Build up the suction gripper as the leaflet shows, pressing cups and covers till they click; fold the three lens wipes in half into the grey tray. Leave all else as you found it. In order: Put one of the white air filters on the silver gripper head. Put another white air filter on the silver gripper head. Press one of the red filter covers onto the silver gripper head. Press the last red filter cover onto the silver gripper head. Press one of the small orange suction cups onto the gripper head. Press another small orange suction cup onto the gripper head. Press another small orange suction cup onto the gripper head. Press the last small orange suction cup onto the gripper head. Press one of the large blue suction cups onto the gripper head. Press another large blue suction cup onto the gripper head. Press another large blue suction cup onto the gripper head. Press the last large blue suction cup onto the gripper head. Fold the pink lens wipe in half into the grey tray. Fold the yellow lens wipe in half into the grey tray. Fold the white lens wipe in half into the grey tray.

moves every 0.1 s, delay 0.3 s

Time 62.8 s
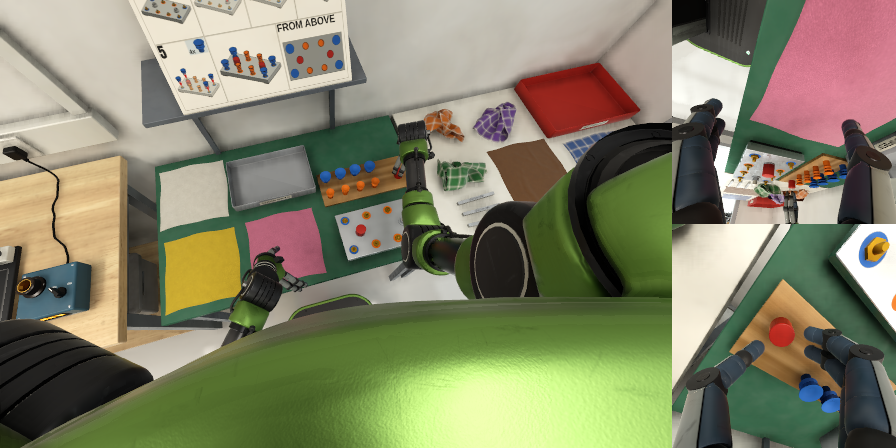C568 R562717392496600493451492413043t500469645i512530646m488530647e552651294 L464714297528594520442500582126t500575645i512426647m488426647e428644192 E485569

R501511501
R501511499
R501511499
R500511499
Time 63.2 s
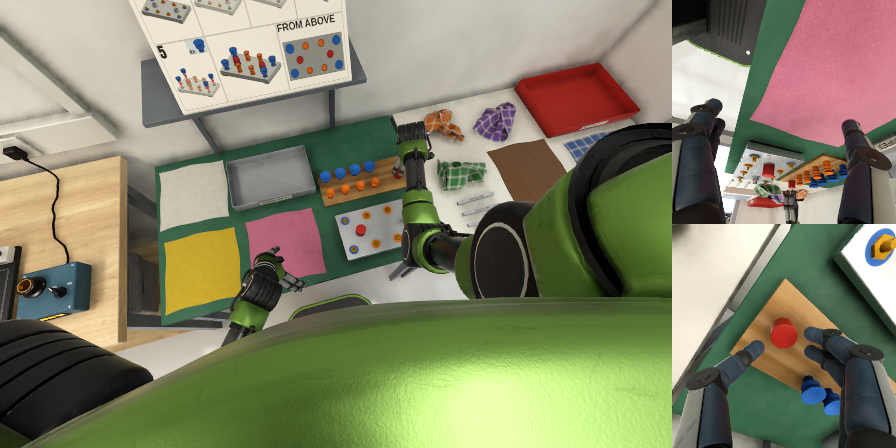C568 R562719393496600493451492413043t500469645i512530646m488530647e552650296 L464714297528594520442500582126t500575645i512426647m488426647e428644192 E485569

R500510499
R500508499
hold
R500502499
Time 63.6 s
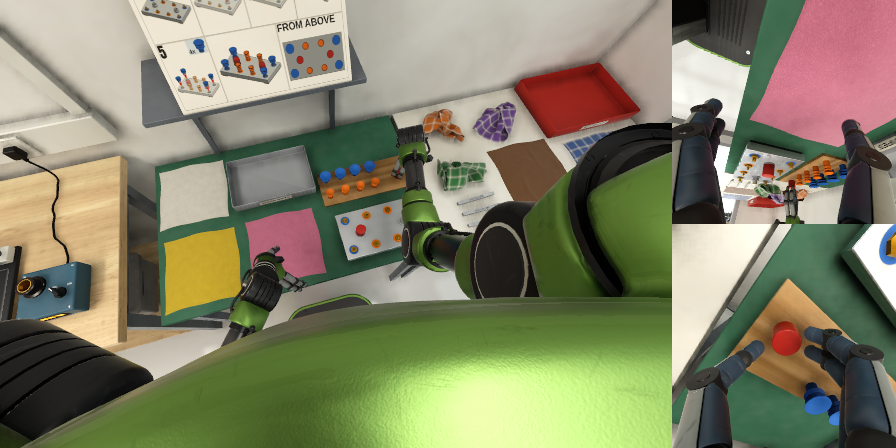C568 R562722393496600493451492413043t500469645i512530646m488530647e552650296 L464714297528594520442500582126t500575645i512426647m488426647e428644192 E485569

hold
hold
hold
hold
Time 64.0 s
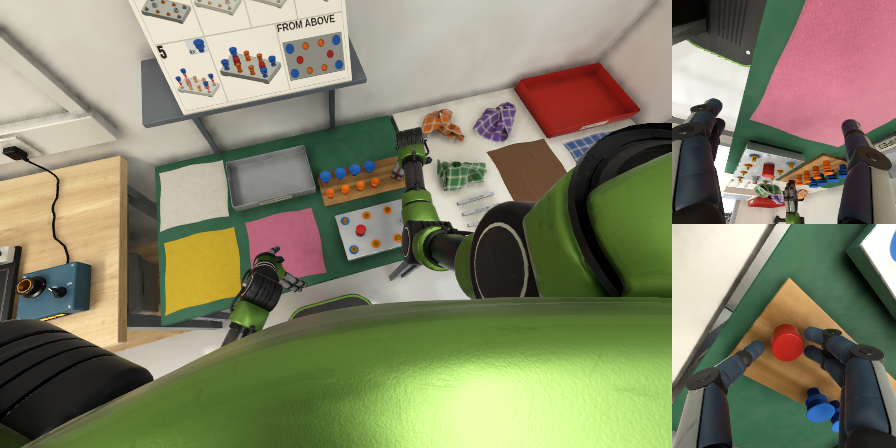C568 R562725393496600493451492413043t500469645i512530646m488530647e552650297 L464714297528594520442500582126t500575645i512426647m488426647e428644192 E485569

Rt500504500i500496500m500496500
Rm500495500
Rt500504500i500496500m500495500
Rt500504500i500496500m500495500
Rt500504500i500496500m500495500
Rt500504500i500496500m500495500
Rt500504500i500496500m500495500
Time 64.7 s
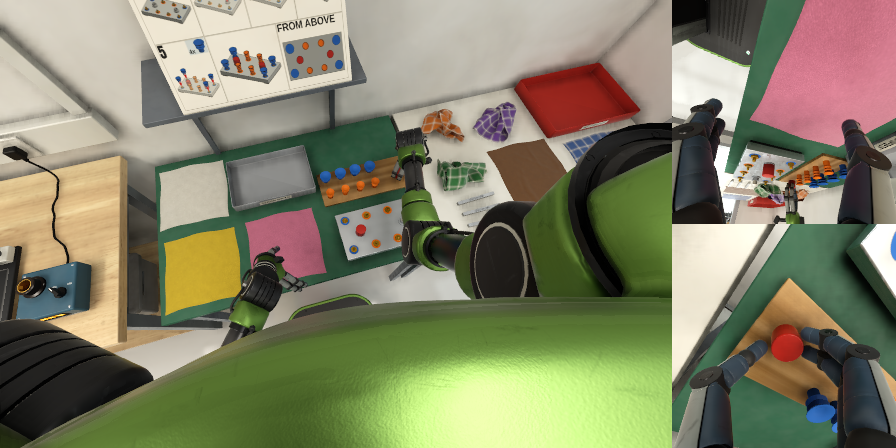C568 R562725393496600493451492413035t500474645i512526646m488525647e552650297 L464714297528594520442500582126t500575645i512426647m488426647e428644192 E485569

Rt500499500i500496500m500499500
Rt500505498i500497499m500495498
Rt500517493i500488496m500486495
Rt500529487i500481492m500479491
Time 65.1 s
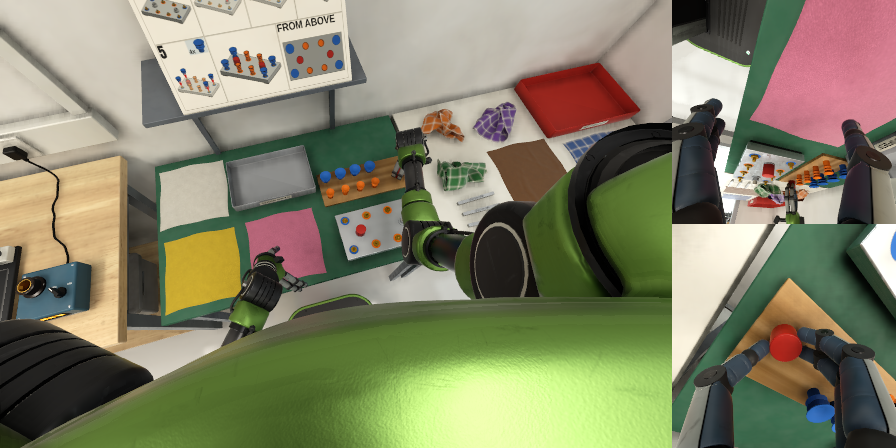C568 R562725393496600493451492413028t500476646i512522647m488522647e552650297 L464714297528594520442500582126t500575645i512426647m488426647e428644192 E485569

Rt500530485i500478491m500476490
Rt500528486
Rt500527487
Ri500477491
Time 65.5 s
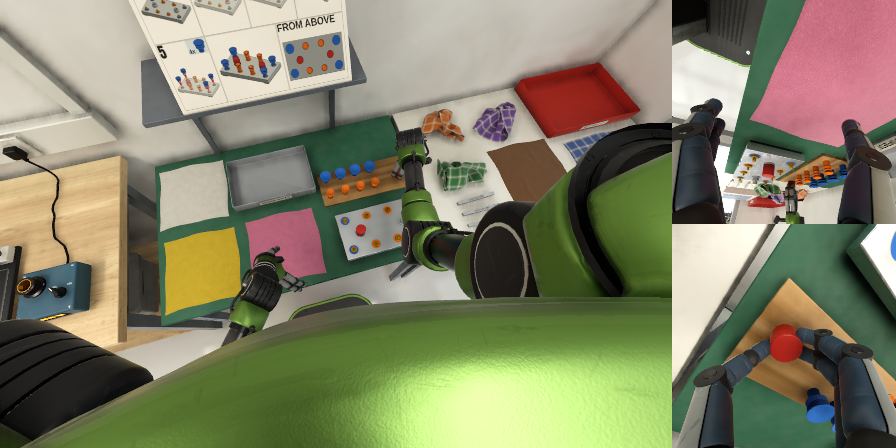C568 R562725393496600493451492413024t500479644i512521646m488520646e552650297 L464714297528594520442500582126t500575645i512426647m488426647e428644192 E485569

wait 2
R500497499
R500493499
R500487499
R500481499
R500474498
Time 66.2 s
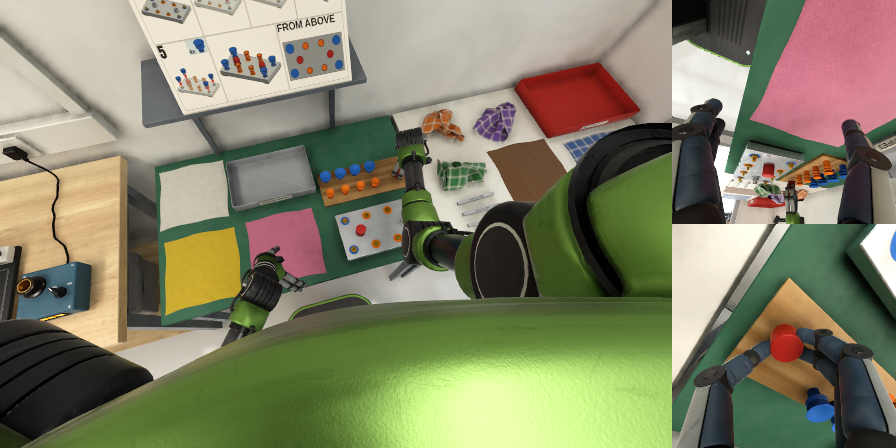C568 R562725393496600493451492413024t500479644i512521646m488520646e552650297 L464714297528594520442500582126t500575645i512426647m488426647e428644192 E485569

R500470495
R500470489
R500472483
R499477476
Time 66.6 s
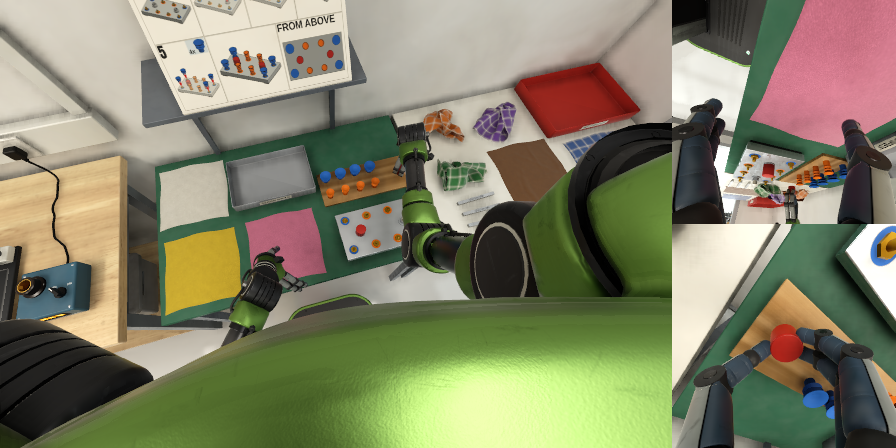C568 R562719392496600493451492413024t500480644i512521646m488520646e552650295 L464714297528594520442500582126t500575645i512426647m488426647e428644192 E485569

R499483471
R499490468
R500495466499500500500
R500498465
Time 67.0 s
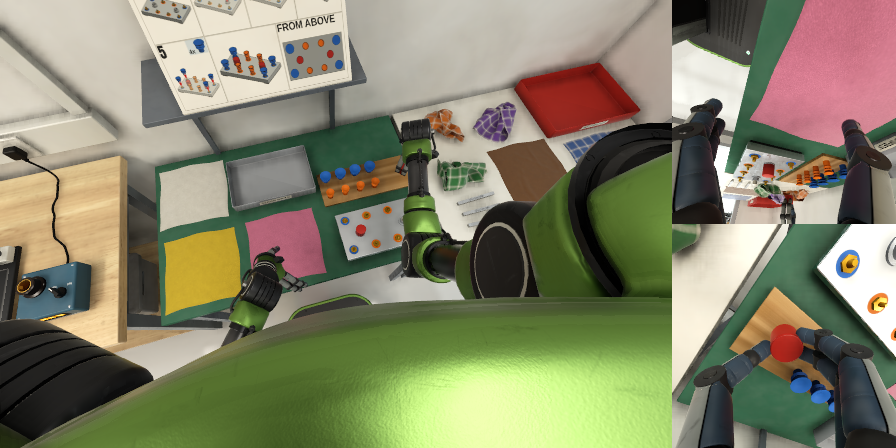C568 R562710387496600494451493413024t500480643i512521646m488520646e552652290 L464714297528594520442500582126t500575645i512426647m488426647e428644192 E485569

R500499464
R499499464
R499499464
R499500464
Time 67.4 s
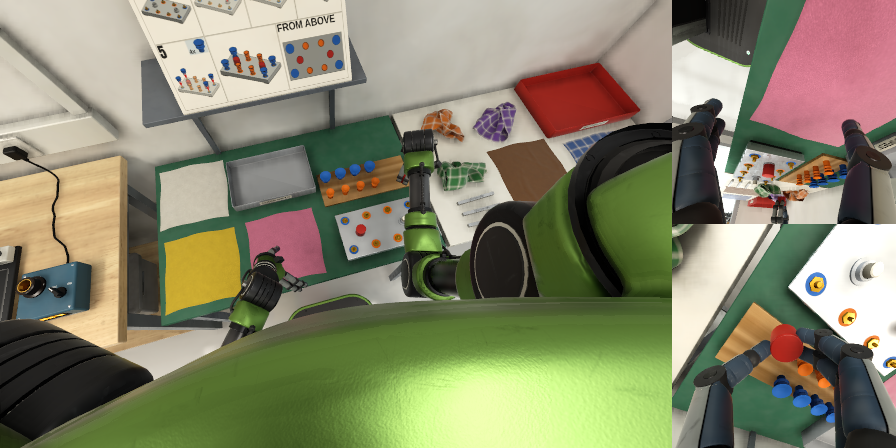C568 R562708376496600493451492413024t500480643i512521646m488520646e552654280 L464714297528594520442500582126t500575645i512426647m488426647e428644192 E485569

R500500464
R500500464
R500500464
R499501464
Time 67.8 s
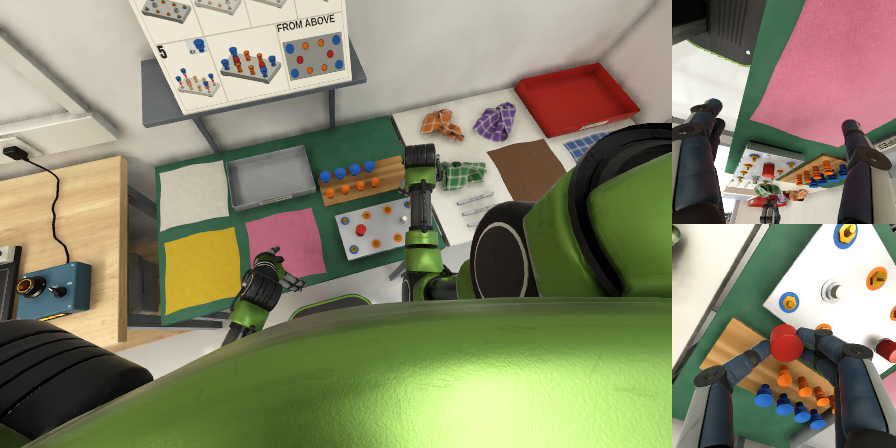C568 R561708364496600493451492413024t500480643i512521646m488520646e551656268 L463714297528594520442500582126t500575645i512426647m488426647e428644193 E485569

R499502465t500526488i500477490
R499506467
R500510470
R500515478499500501500
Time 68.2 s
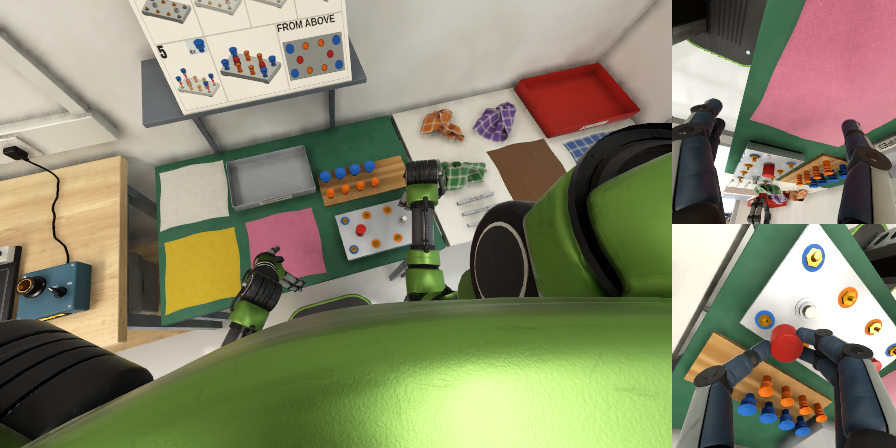C568 R561708353496600493451492413024t500480644i512521646m488520646e551656257 L464714297528594520442500582126t500575645i512426647m488426647e428644193 E485569

R500518486
R500517494
R500513498
R500507499
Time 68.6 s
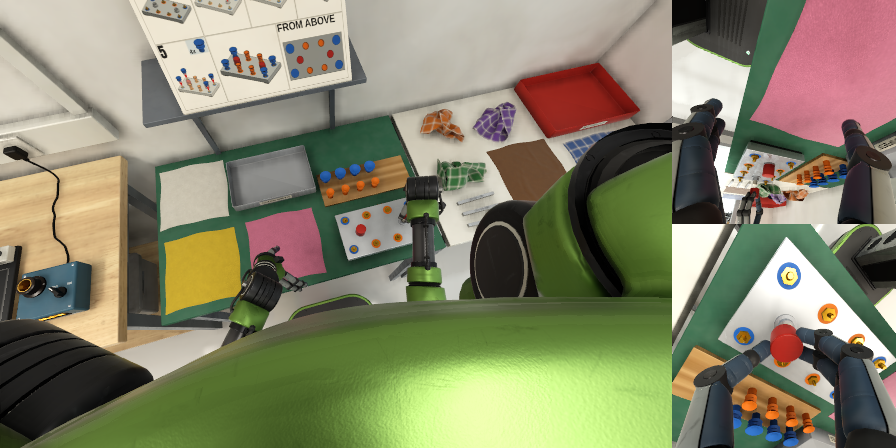C569 R567709339496600492451491413024t500479644i512521646m488520646e556652243 L470712293528594520443500582126t500575645i512426647m488426647e434642189 E485569

hold
hold
hold
R500501500501500500500
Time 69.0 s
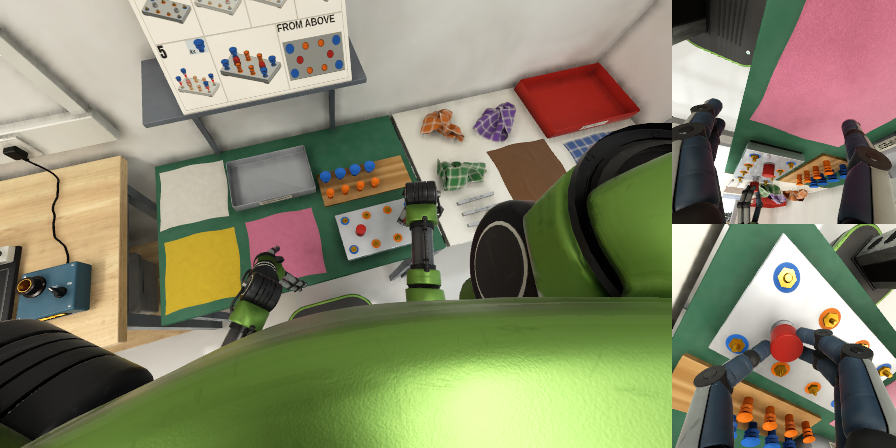C568 R561716343495600492451491413024t500479644i512521646m488520646e550654246 L463714297528594520442500582126t500575645i512426647m488426647e428644193 E485569

R499502501
hold
R500502500
R500502500
R500503499
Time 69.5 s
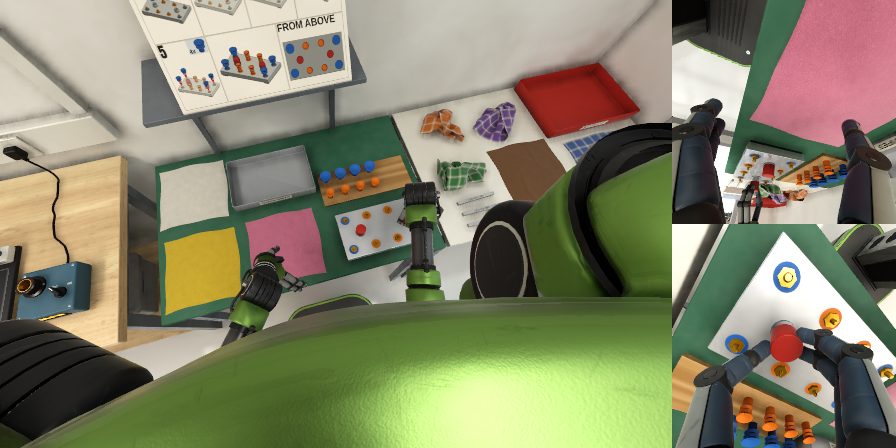C569 R567714338495600493451491413024t500479644i512521646m488520646e556652241 L470712293528594520443500582126t500575645i512426647m488426647e434642189 E485569

R500504499
R500504499
R500505500t500526489i500476490m500475489
R500505500
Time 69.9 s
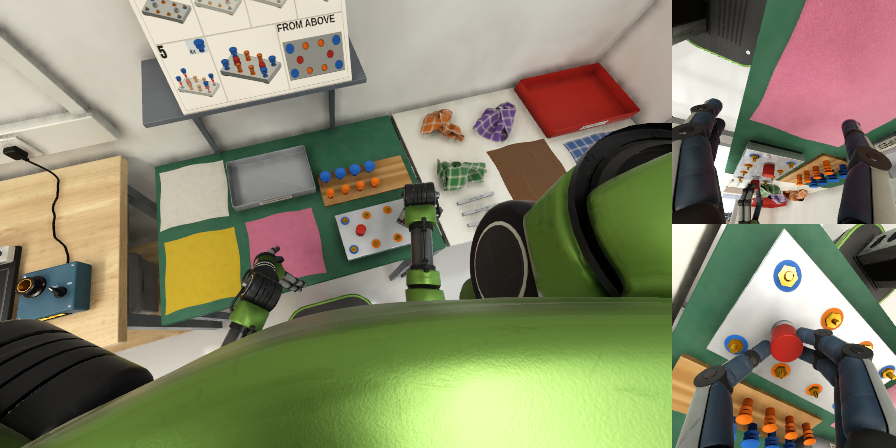C569 R567715338495600493451491413024t500479644i512521646m488520646e556652241 L470712293528594520443500582126t500575645i512426647m488426647e434642189 E485569

R500504500
R500504499
R500504499
R500505499
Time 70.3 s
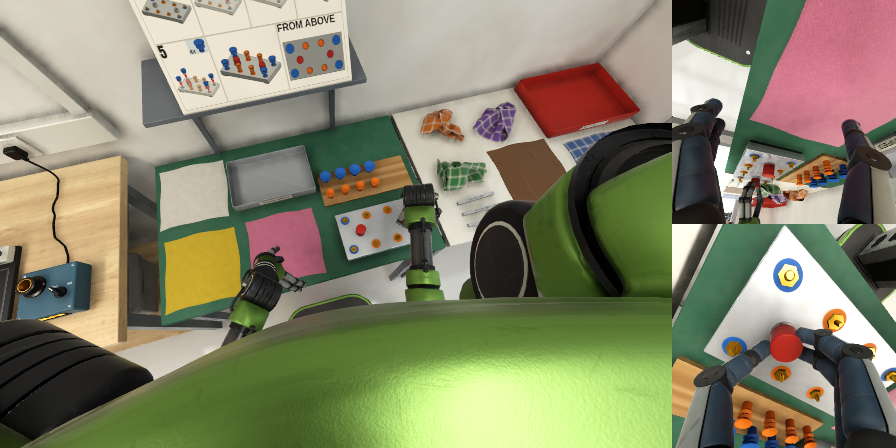C569 R567717339495600493451491413024t500479644i512521646m488520646e556652242 L470712293528594520443500582126t500575645i512426647m488426647e434642189 E485569

R500507499
R501508499
R501510499
R501511499
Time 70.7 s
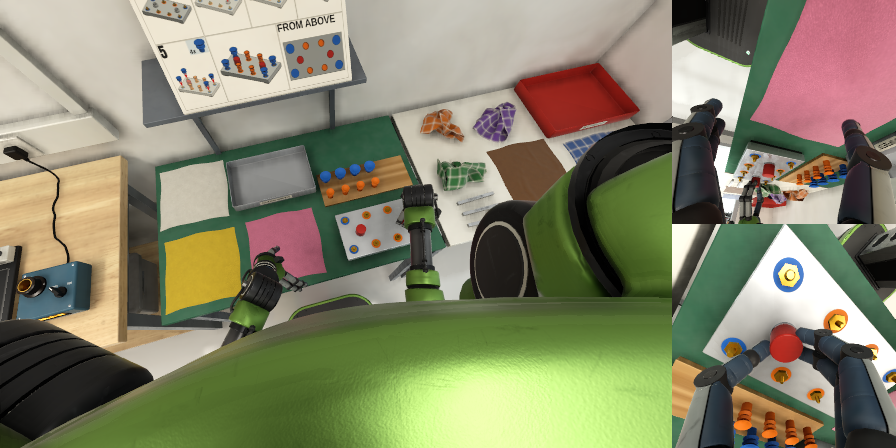C569 R567717339495600493451492413024t500479644i512521646m488520646e556652242 L470712293528594520443500582126t500575645i512426647m488426647e434642189 E485569

Rt500528487i500478492m500477491
hold
hold
R500508499
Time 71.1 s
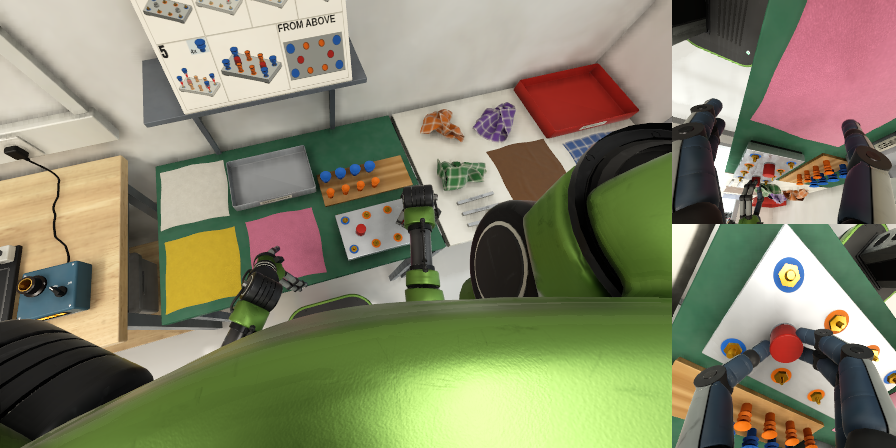C569 R567718339496600493451492413024t500479644i512521645m488520645e556652243 L470712294528594520443500582126t500575645i512426647m488426647e434642190 E485569

R500507499
R500505499
R500503499
R500502499
R500500499
R500499499
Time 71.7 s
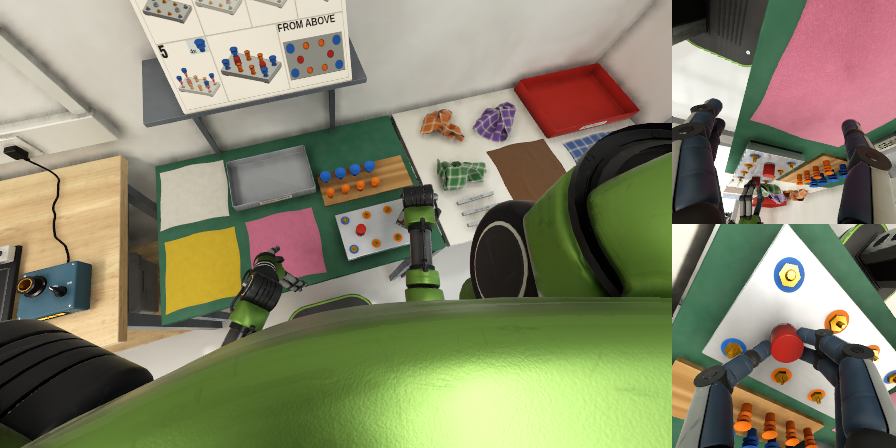C569 R567718339495600493451492413024t500480643i512521645m488520646e556652243 L470712294528594520443500582126t500575645i512426647m488426647e434642190 E485569

R500498499
hold
hold
hold
